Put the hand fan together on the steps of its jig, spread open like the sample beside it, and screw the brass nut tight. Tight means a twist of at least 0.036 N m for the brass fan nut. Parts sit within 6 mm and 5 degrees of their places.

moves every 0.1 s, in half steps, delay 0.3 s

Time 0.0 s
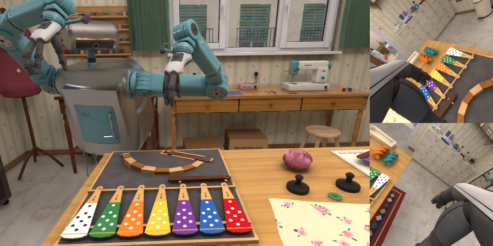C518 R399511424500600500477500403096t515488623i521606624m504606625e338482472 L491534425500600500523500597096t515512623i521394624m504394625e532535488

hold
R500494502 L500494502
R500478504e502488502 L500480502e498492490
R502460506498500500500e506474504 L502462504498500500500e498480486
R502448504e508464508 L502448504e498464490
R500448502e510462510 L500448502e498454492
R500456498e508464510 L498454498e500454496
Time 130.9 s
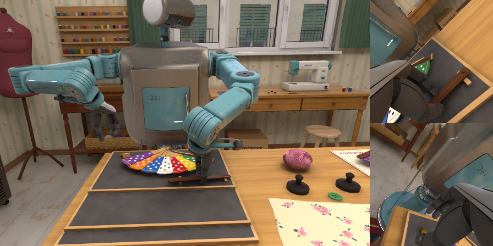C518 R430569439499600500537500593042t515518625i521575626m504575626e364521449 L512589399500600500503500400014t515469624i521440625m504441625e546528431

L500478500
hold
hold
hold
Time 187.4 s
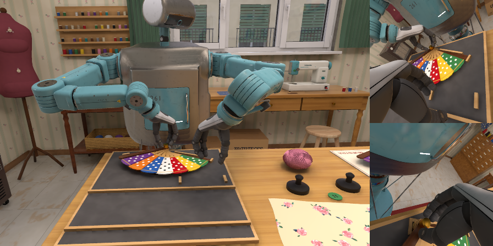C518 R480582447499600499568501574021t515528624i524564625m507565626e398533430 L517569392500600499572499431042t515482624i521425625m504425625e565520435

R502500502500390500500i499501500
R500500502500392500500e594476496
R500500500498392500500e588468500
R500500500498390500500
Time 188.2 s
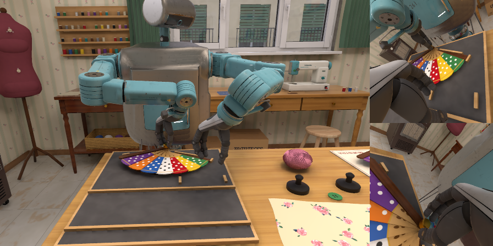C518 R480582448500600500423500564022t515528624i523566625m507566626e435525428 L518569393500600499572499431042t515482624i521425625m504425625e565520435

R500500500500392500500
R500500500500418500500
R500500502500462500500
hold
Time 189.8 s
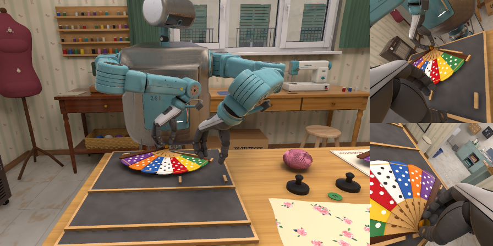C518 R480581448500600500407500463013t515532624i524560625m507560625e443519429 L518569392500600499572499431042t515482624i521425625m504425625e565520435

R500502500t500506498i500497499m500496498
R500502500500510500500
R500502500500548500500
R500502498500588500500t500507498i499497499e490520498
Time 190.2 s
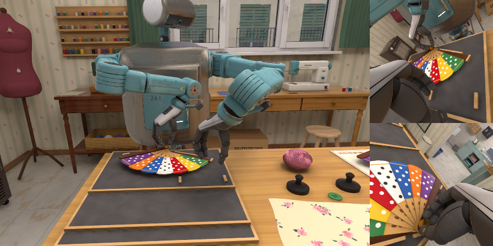C518 R480581448500600500407500463011t515533624i523560625m506559625e443519429 L518569392500600499572499431042t515482624i521425625m504425625e565520435

R500502498500606500500t500508498i499496499m500496498
R500502498500610500500t501509498m500495498
R500502498500610500500e456520491
R500502498500610500500
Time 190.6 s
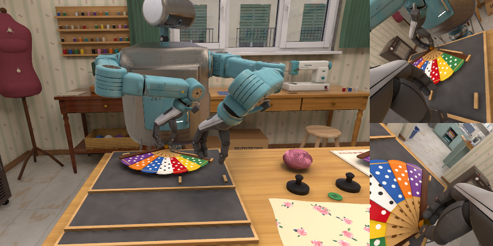C518 R481582448500600500401500515011t515534624i524560625m506559625e440523429 L518569393500600499572499431042t515482624i521425625m504425625e565520435

R498502498500612500500
R498502500500612500500e420514493
R498502500500610500500
R498502500500610500500
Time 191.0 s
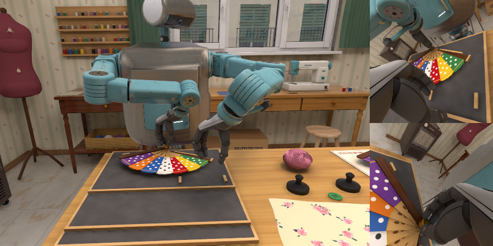C518 R481581448500600500443500582010t515534624i524560625m506559625e429527427 L518569393500600499572499431042t515482624i521425625m504425625e565520435

R498502500500610500500e400508508
R498502500500610500500
R498502500500610498500e402494520
R498502500500610498500
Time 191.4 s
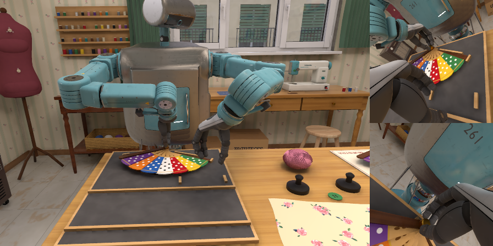C518 R480581448499600499520501598010t515534624i524560625m506559625e410529427 L518569392500600499572499431042t515482624i521425625m504425625e565520435

R498502500500604498500
R500502500500598498500
R500502502500596498500e453538529
R498502502500598498500e471588537
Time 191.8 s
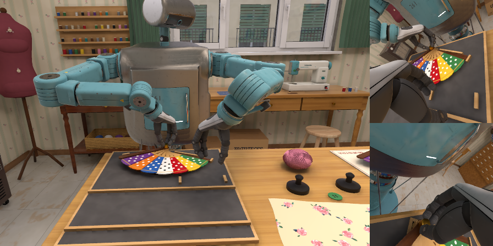C518 R480582448499600499584501555010t515534624i524560625m506559625e391527431 L517569393500600499572499431042t515482624i521425625m504425625e565520435

R500502500500576498500
R500500500500538498500
Rt500507498i499497499
R500502500t500504499i500499500m500497499
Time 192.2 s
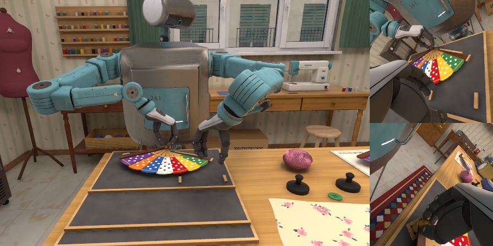C518 R480582448500600500600500493010t515534624i524559625m506559625e385538437 L517569393500600499572499431042t515482624i521425625m504425625e565520435

hold
Rt500502500m500499500
R500500500t500501500i500499500m500500499
Rt500499500i500501500m500501500
R500500498i500502500m500502500
R500502496500474502500t500498499i500503499m500502500
R500502498500434502500t500497500i500504500m500504500
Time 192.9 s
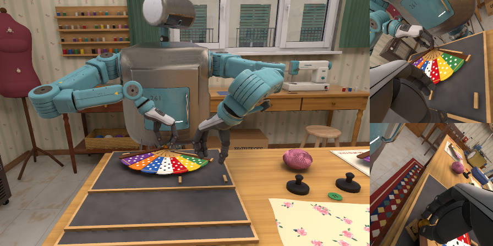C518 R480581448500600500599500489012t514533624i524560625m506560625e385539437 L518569393500600499572499431042t515482624i521425625m504425625e565520435

R500500498500408500500t500496500i499504500
R500500498500402498500t500498500m500503500
R502500498500400500500t501498500i500501500m500502500
R502500500500394500500m500502500
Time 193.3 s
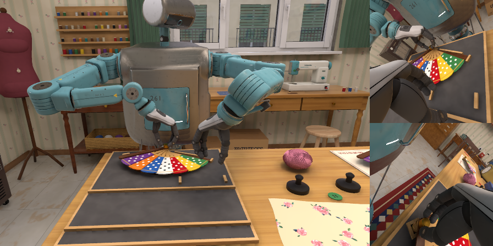C518 R480582447499600500596501528019t514530624i524564625m506563625e387534435 L518569392500600499572499431042t515482624i521425625m504425625e565520435

R502500500502390500500
R502500500502388500500
R502498502500388500500e600486482
R500500502498390500500e598472486
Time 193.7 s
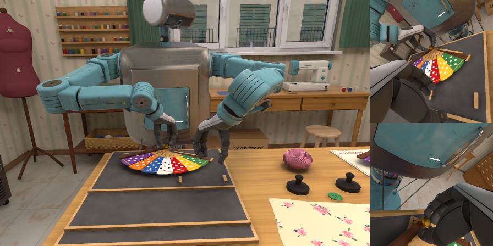C518 R480582447500600500549500587022t515528624i524565625m506566625e401534429 L518569392500600499572499431042t515482624i521425625m504425625e565520435

R500500500498390500500
R500500500500390500500e590472500
R502500500500390500500i500501500e582468503
R502500500498390500500
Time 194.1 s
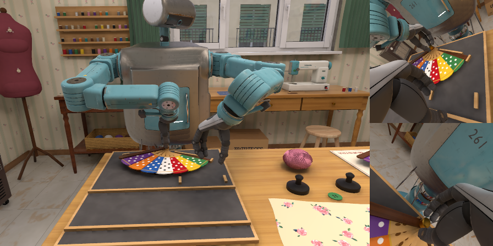C518 R480582447500600500470500595022t515528624i524565625m506566625e422530427 L518569393500600499572499431042t515482624i521425625m504425625e565520435

R500500500498390500500e560480509
R500500500500390500500
R500500502500392500500
R502500502500392500500e526470506
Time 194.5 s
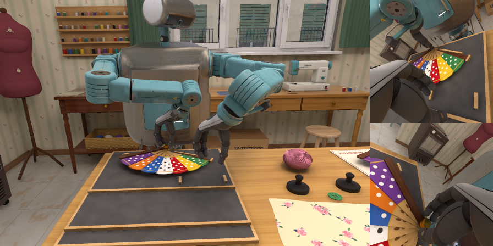C518 R481582447500600500410500544023t515528624i524566625m506566625e437525428 L518569392500600499572499431042t515482624i521425625m504425625e565520435

R500500502500404500500
R500500502500444500500
hold
hold
